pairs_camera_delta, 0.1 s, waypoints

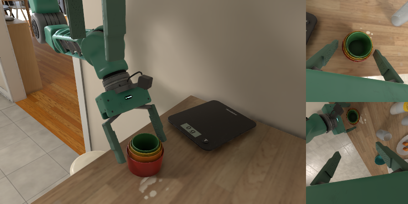R -82 -87 303, -5 86 51, 62 43 -66, 104. L -24 100 495, 37 93 -2, -77 29 -56, 104. Camera 1295, 5 -86 -51

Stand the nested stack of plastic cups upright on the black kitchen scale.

R: position x=+0 y=+0 z=+0 | L: position x=+9 y=+21 z=-1 rotation rx=+0.1 ry=+0.1 rz=+0.2 grip=-8
